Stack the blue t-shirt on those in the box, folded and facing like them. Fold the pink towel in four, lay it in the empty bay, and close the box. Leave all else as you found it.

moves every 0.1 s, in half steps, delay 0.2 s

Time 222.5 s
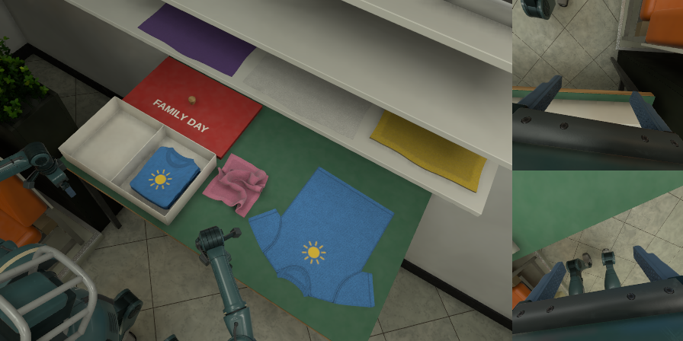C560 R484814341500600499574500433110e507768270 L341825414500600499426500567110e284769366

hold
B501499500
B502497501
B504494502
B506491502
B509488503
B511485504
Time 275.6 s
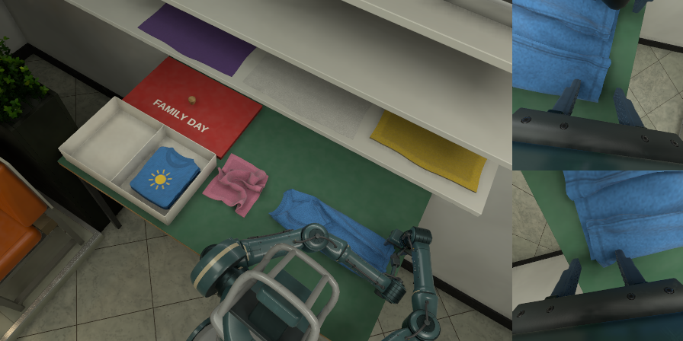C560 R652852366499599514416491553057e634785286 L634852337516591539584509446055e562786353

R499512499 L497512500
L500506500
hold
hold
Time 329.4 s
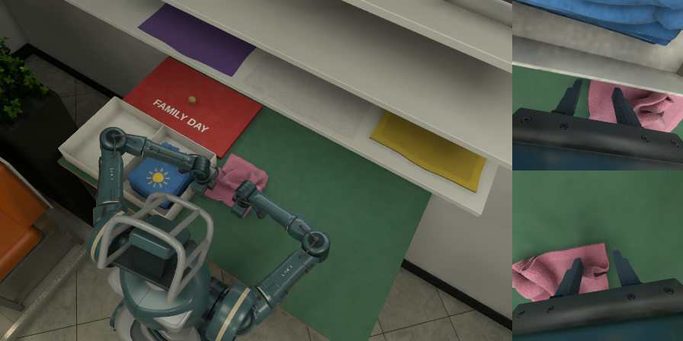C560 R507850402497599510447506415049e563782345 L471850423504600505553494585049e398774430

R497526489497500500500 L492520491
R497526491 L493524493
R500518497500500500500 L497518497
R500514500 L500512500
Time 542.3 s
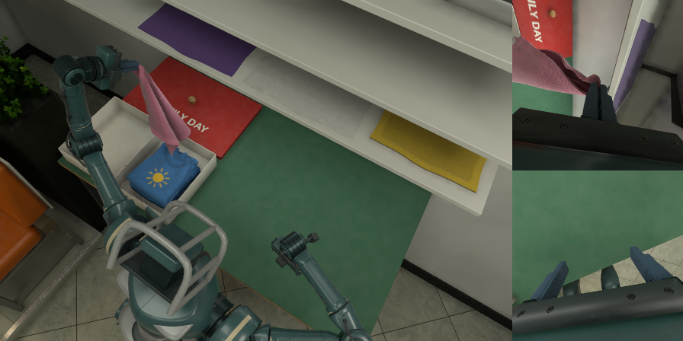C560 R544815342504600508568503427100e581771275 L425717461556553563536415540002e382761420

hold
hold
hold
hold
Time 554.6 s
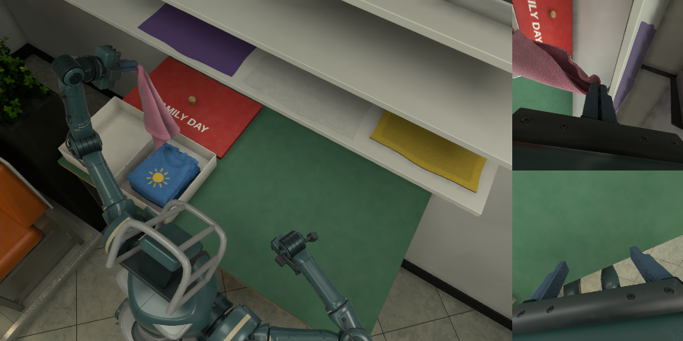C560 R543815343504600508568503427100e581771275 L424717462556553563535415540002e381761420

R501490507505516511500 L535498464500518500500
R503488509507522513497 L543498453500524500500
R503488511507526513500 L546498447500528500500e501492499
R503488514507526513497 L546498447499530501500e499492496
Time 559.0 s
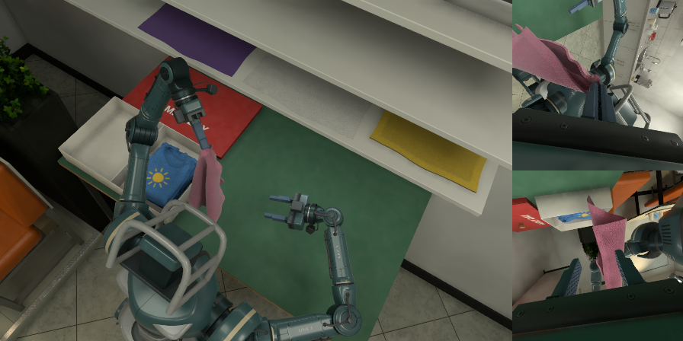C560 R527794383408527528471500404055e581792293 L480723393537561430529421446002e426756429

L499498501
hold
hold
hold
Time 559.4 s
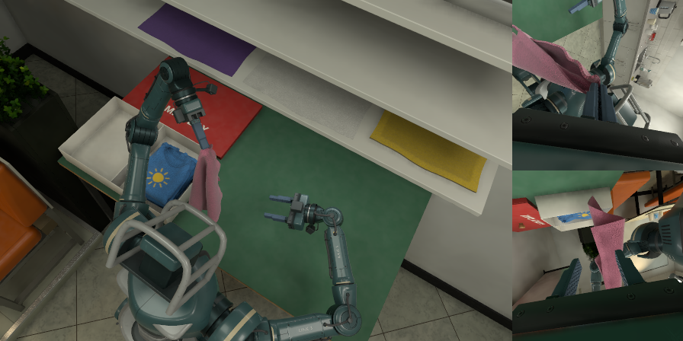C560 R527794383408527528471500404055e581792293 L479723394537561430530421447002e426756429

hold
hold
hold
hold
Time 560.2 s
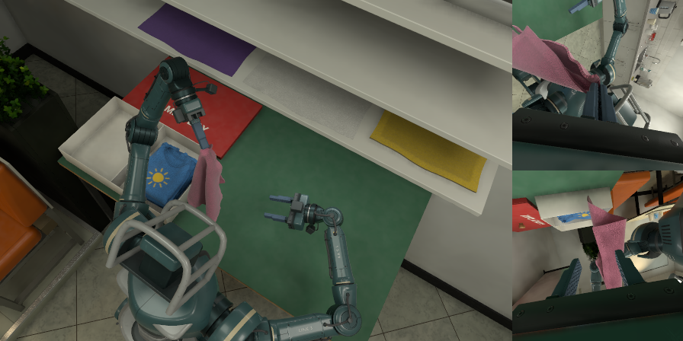C560 R527794383408527528471500404055e581792293 L479723393537561430530421446002e426756429

hold
hold
hold
hold
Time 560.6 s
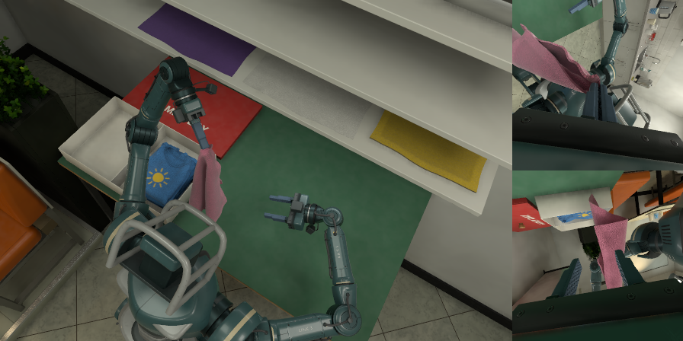C560 R527794383408527528471500404055e581792293 L479723393537561430530421446002e426756429

hold
hold
hold
hold
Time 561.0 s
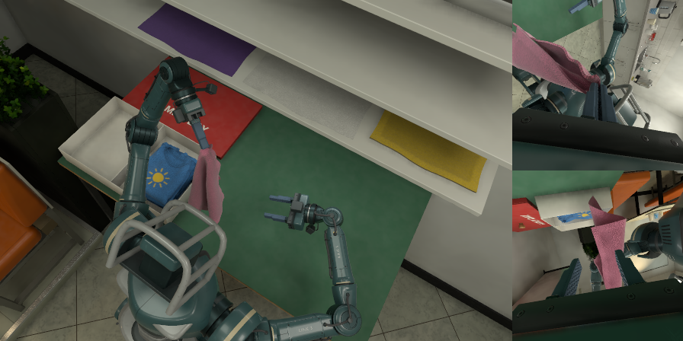C560 R527794383408527528471500404055e581792293 L479723393537561430530421446002e426756429

hold
hold
hold
hold
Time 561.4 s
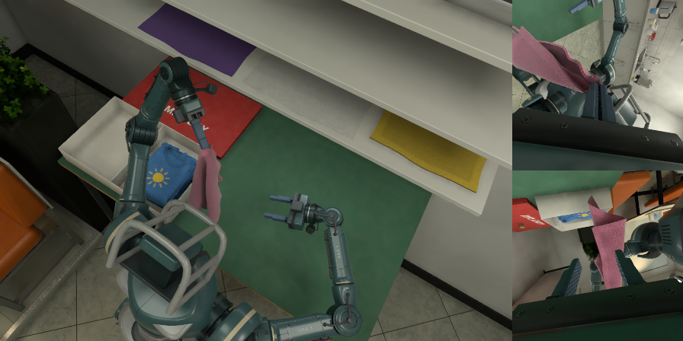C560 R527794383408527528471500404055e581792293 L479723393537561430530421446002e426756429

hold
hold
hold
hold
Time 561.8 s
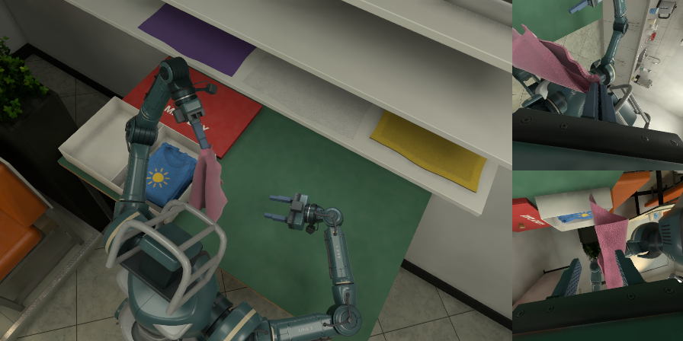C560 R527794383408527528471500404055e581792293 L479723393537561430530421446002e426756429

hold
hold
hold
hold
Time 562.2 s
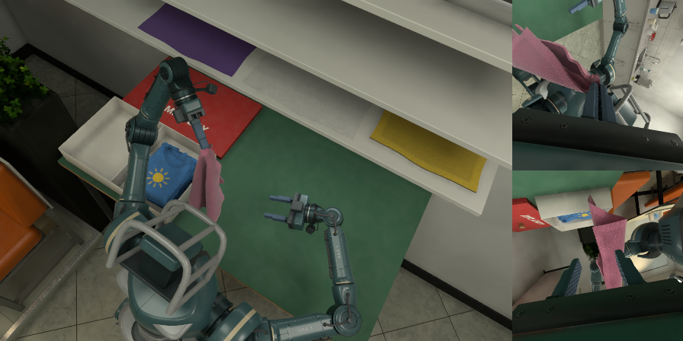C560 R527794383408527528471500404055e581792293 L479723393537561430530421446002e426756429

hold
hold
hold
hold
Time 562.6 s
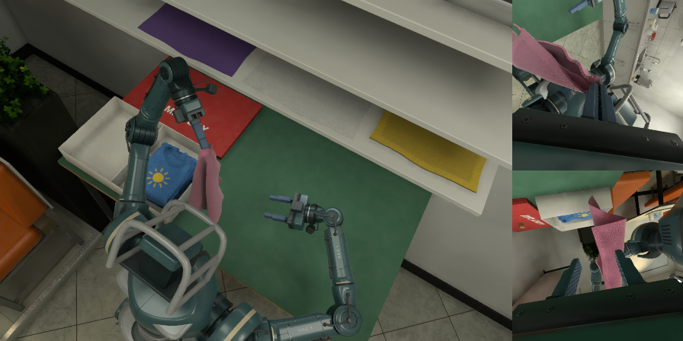C560 R527794383408527528471500404055e581792293 L479723393537561430530421446002e426756429

hold
hold
hold
hold
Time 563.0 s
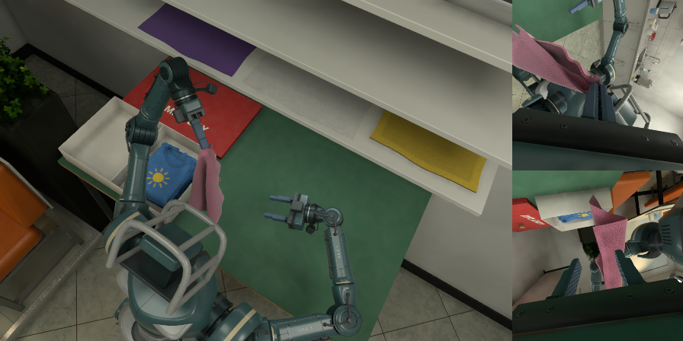C560 R527794383408527528471500404055e581792293 L479723393537561430530421446002e426756429

hold
hold
hold
hold
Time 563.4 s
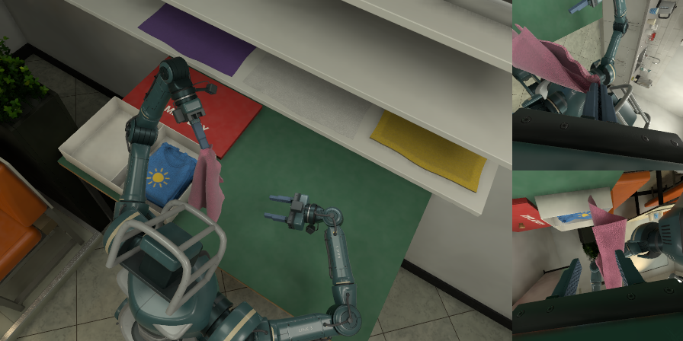C560 R527794383408527528471500404055e581792293 L479723393537561430530421446002e426756429

hold
hold
hold
hold
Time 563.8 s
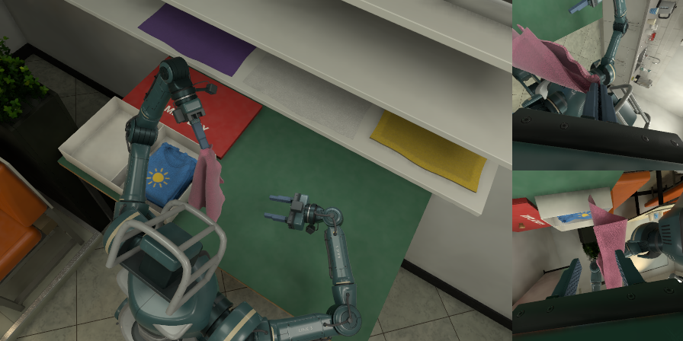C560 R527794383408527528471500404055e581792293 L479723393537561430530421446002e426756429

hold
hold
hold
hold
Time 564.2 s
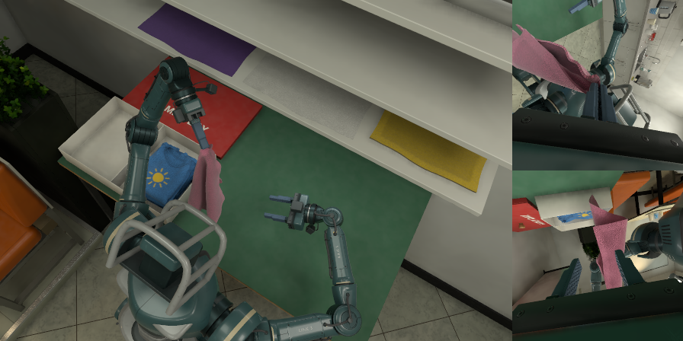C560 R527794383408527528471500404055e581792293 L479723393537561430530421446002e426756429

hold
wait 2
R496492507
R490482515501500501497
R481470524501498501500
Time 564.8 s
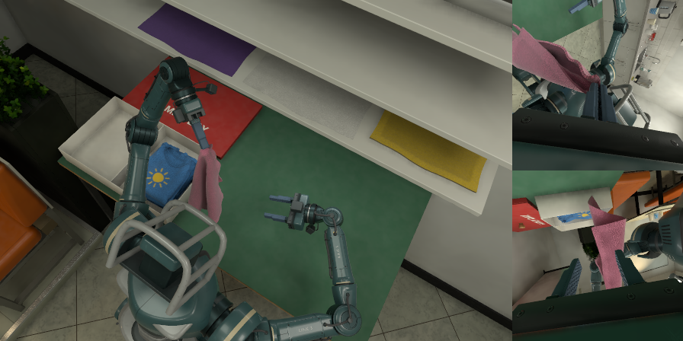C560 R527794383408527528471500404055e581792293 L479723393537561430530421446002e426756429

R477462531500496503500
R474462533500496503500e491474542
R471464533500496503495e488476545
R468466536501496501500
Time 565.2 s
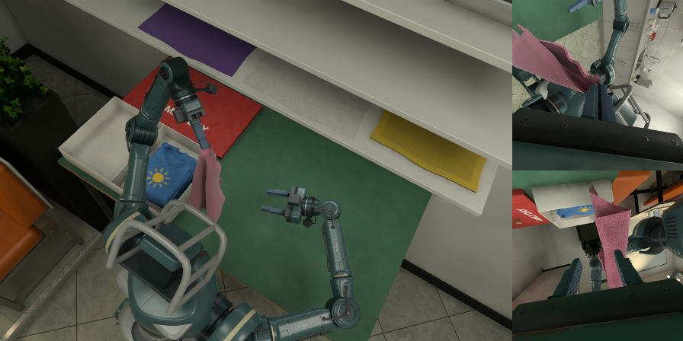C560 R523789387407526526473500404052e579790299 L479723393537561430530421446002e426756429

R465470536501496501497
R463476536500496503500
R460480536501496504497
R457486536501496504500 L500500500
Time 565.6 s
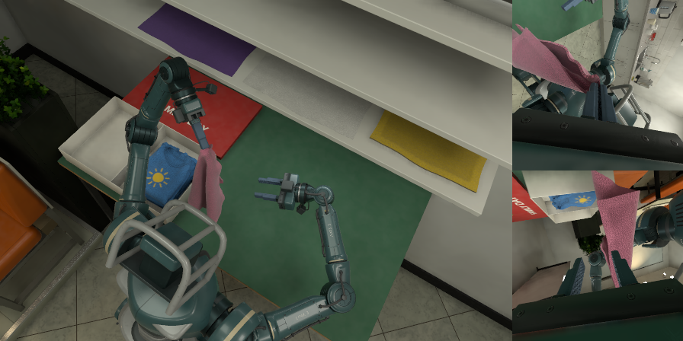C560 R516782395406525523476500403044e576785309 L479723393537561430530421446002e426756429

R457494533500496503497
R451502525
R449508513
R450510503
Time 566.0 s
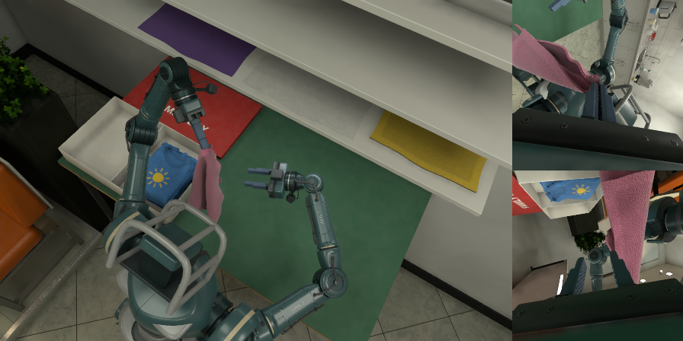C560 R507778402405522520480500402038e571785319 L479723393537561430530421446002e426756429

R460512499
R470510498
R482508498501500501497
R490504498
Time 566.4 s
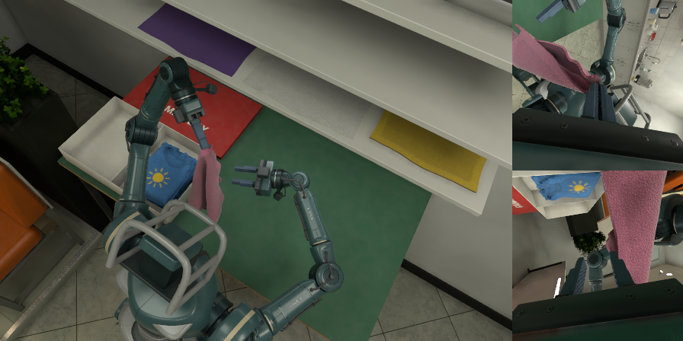C560 R497780404404522520480500402038e569786322 L479723393537561430529421446002e426756429

R497500500500500500500
hold
hold
hold
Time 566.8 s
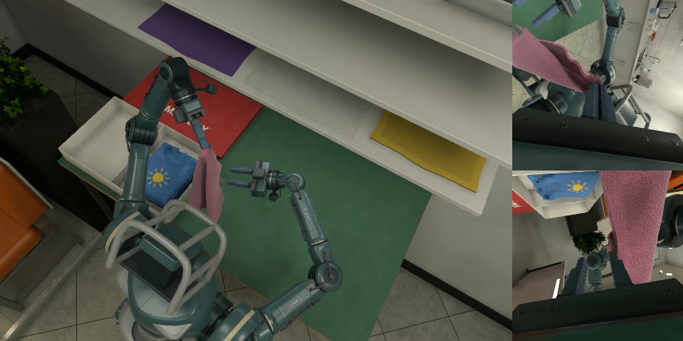C560 R495781404404521520480500402035e569786322 L479723394537561430530421446002e426756429

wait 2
R489504491e506492492
R476508484500500500496e506494492
R473506490e503502494
R476506498
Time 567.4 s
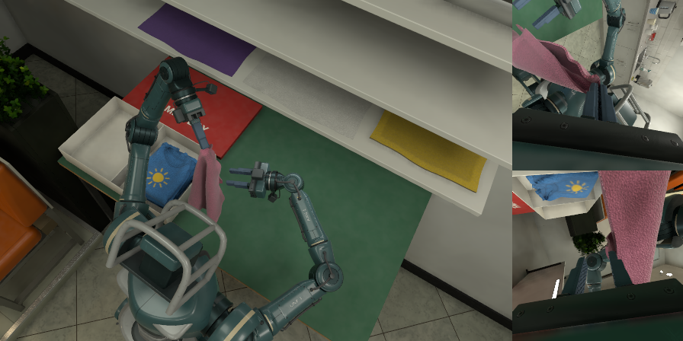C560 R493782403404522520480500402034e569786322 L479723394537561430530421447002e426756429

R477506505
R480504508500500500497
R480504508
R480506505
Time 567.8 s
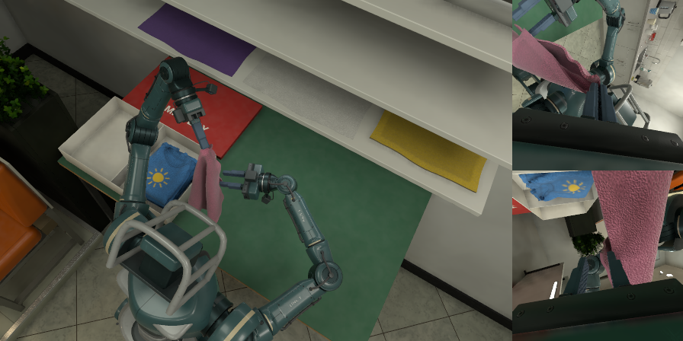C560 R488783402404522520480500402028e569786323 L479723394537561430530421447002e426756429

R486504503
hold
hold
hold
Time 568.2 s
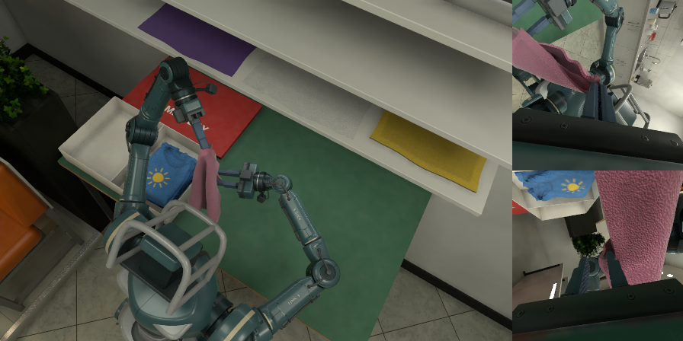C560 R484784403404522520480500402028e568786325 L479723394537561430529421446002e426756429

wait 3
R499500499500500500491
R496500496500500500483
R494500494
R496502493500500500488
R497502491
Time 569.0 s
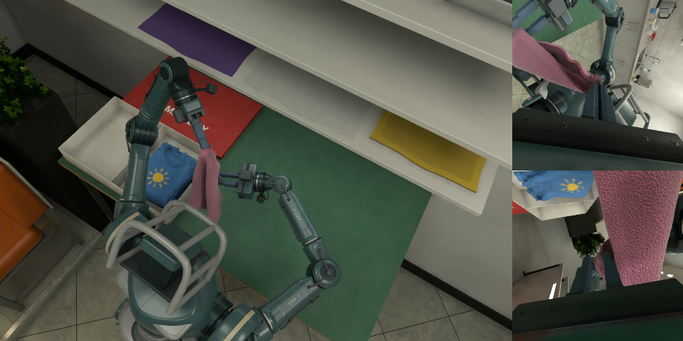C560 R484784403404522520480500402014e568786324 L479723394537561430530421447002e426756429

R499500493500500500495
R497500494
R499500496
hold
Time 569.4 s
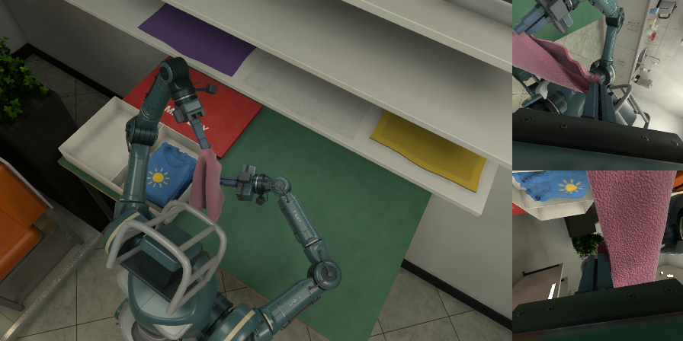C560 R483784401404522520480500402003e568786323 L479723393537561430530421447002e426756429

hold
hold
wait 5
R507502493500502497500 L499504499503494500500
R514504486499502493500 L497506497504488501500
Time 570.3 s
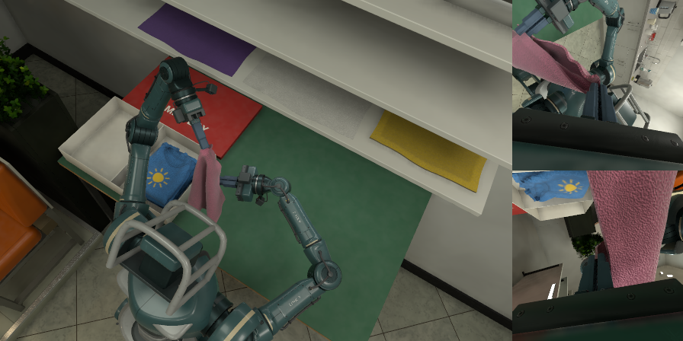C560 R483784401404522520480500402003e569786323 L479723394537561430530421446002e426756429

R524506479496504490500 L496508496506480506500
R530510474496504487500 L496512496506476506500
R536510471495504486500 L496514496508472506500e463496499
R535506470495504486500 L496514496507472507500e465492498
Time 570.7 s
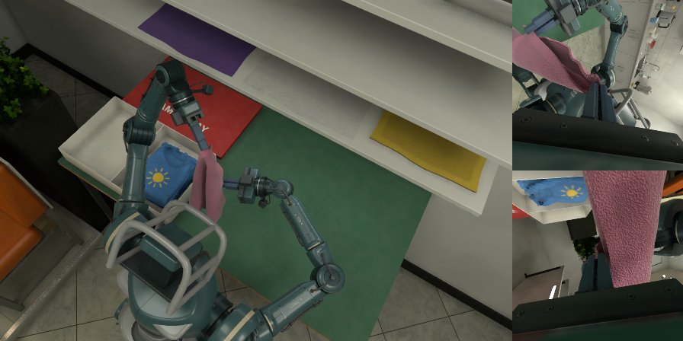C560 R486785398406526521478500402003e571785320 L479724393542564435536423447002e423756429

R533506471495504486500 L494512497507472507500
R533506474495504486500 L496514499507472507500
R532506475495504486500 L497514500507472507500
R530504474495504486500 L497514500507472507500
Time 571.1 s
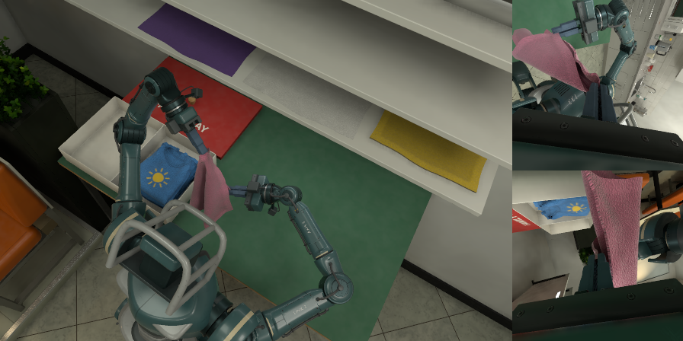C560 R494787392410536523475499403003e575780312 L478727392551569448550427452002e416755428

R530504474495504486500 L497514500507472507500
R530504474495504486500 L497514500505474509500
R532500475496506487500 L497514500504474510500
R529498475496506487500e506476466 L499514499503472511500
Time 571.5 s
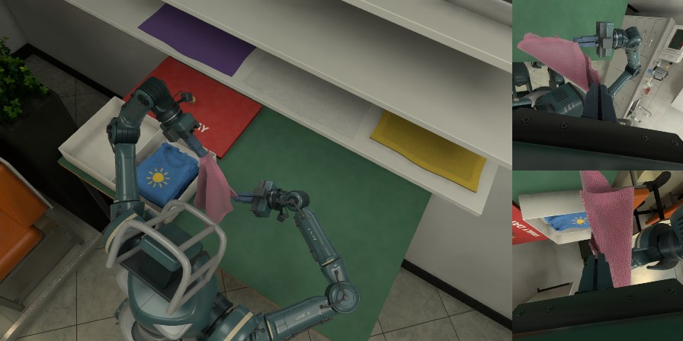C560 R501788386415546524472498404003e577775305 L478730392556574463562433460002e412754428

R529496475496504487500e503472469 L499514499504472513500
R527496476495504489500 L497512497504474513500
R527494476495504489500 L499512499503474511500e493480490
R527492476495504486500 L500514497503472511500
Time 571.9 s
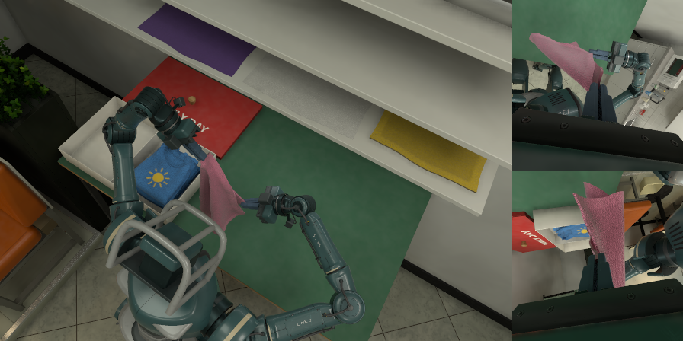C560 R507787381421555526468498405003e579770298 L477734392556579477575439472002e410751426

R527490476495504486500 L500514497503472511500
R526490478496504487500 L501514499503474511500
R524490479496504487500 L500514500504474513500
R523490478496504487500 L500514500504474513500e495476486
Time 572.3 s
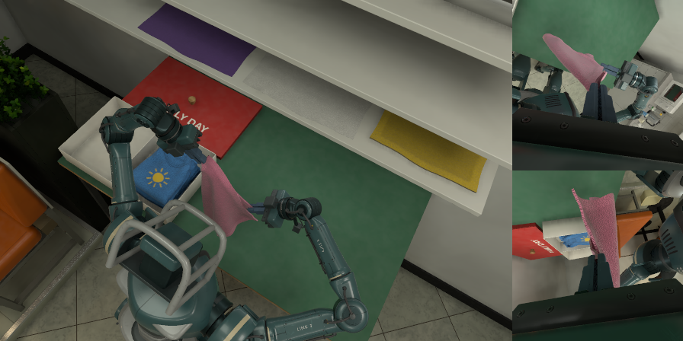C560 R513786376427563526465497406003e579766292 L477737391553584490583446487002e409748424

R523488478493504487500 L500514500501472513500e488474481
R522486479493506487500 L500516500498472513500e493478484
R523486481495506486500 L501516499496474513500e495478486
R522486479496504487500 L501516499496474513500e493476484
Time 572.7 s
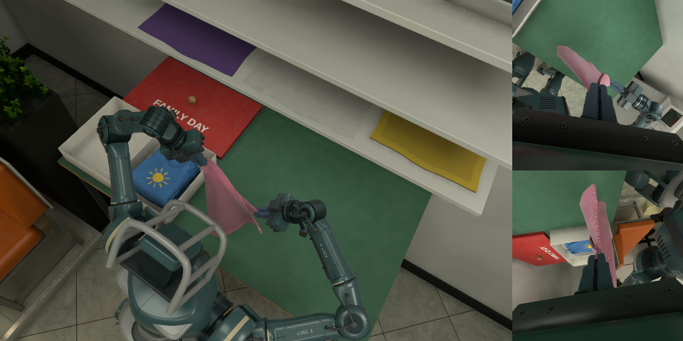C560 R518783371434571525462498408003e579762288 L477740391546589501589454503002e408743421

R522484479496504487500 L500514497497474511500e499480484
R522480479495504486500 L500516497498472513500e504484487
R520478481495504486500 L499516499497472514500e503480486
R517478481496506487500 L499516499496474513500e497478483
